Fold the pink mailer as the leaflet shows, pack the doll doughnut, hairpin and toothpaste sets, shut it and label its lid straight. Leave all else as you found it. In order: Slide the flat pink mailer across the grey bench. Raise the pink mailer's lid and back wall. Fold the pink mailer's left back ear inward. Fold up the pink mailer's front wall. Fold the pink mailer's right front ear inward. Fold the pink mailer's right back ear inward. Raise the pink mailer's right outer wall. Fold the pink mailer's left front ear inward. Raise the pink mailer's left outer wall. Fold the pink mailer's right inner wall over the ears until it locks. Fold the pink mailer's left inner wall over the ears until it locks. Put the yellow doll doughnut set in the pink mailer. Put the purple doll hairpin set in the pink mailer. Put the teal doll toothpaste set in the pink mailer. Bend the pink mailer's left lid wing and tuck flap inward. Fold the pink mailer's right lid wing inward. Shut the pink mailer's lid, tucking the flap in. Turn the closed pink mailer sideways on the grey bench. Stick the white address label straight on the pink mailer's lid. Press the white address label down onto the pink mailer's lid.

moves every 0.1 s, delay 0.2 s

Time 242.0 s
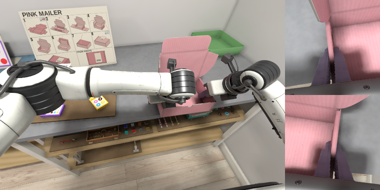C548 R568614351492586550599499516009e610593263 L516614342491586551599500517009e449547296 E491549

R491501507 L499507503
R480501513 L494503506
R470500516498499501500e484499527 L487500508498500499500
R465500516499499501500e485496529 L480500510499500499500
R463501517499499501500e481498527 L476500512499500499500
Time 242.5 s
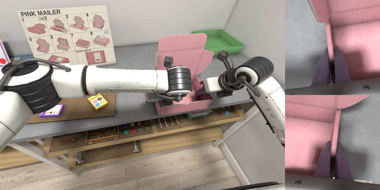C548 R562613354491587549598499519009e607592269 L511613344489586549598501520009e445546296 E491549

R463501517500499501500e479498526 L472500514500500499500
R464501517500498501500e483494525 L471500514500500499500
R468501515e484495521 L472500514500499499500
R473501512500499501513 L475500512500499499513
R484501507500499501500 L485500508
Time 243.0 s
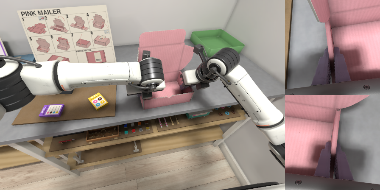C548 R545613363490587549598499521009e598590282 L494613351489586549598500522009e430545295 E491549

R494501503
L500500501
hold
hold
hold
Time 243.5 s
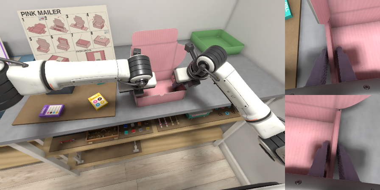C548 R541613365489587549598500522022e595590284 L490613353489586549598500522022e427545295 E491549

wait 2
R500482500e507486509 L500484500
R501462500500499500500e513471519 L500466499
R504448501501496499500e513465521 L498457497499499500500
R507444503503491498500e516464516 L494458492499497500500
R515453506508481496500e528466501 L484470479498493500500
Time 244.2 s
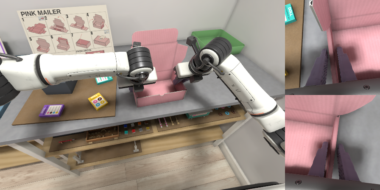C548 R541602365489586549597500523022e599580291 L490603353489586549597500522022e426538295 E491549

R523466509511472494500 L471485468497488499540
R526472511513468493500 L458495475496483498540
R525474511514468493500 L447501487494480498540
R525475511514468493500 L443511495494479498540
R525476510513468492500 L446521499495480498540
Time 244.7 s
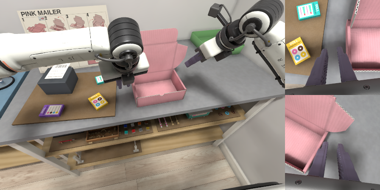C548 R552580369473579556576482562022e615566285 L475591342482589542591499542022e413534291 E491549

R522478509511472493500 L457526499496484498522
R517482507509478495500 L469526497497489499500
R510490504506488497500 L484516497498495500500
L495505499
hold
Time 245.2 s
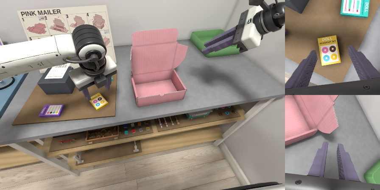C548 R563568374454571553535460585022e621561281 L451603340475593528575500567073e402541285 E491549

R500501500500500500500
hold
hold
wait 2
L498512503
L496524506e499508499
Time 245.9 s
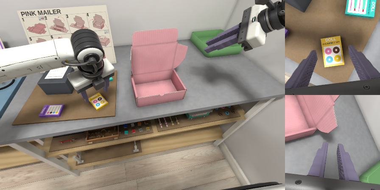C548 R564568374453571553534459585022e621561281 L451603340475593528574500567073e402541285 E491549

L496527506
L496522504
L498513501
hold
L500500500
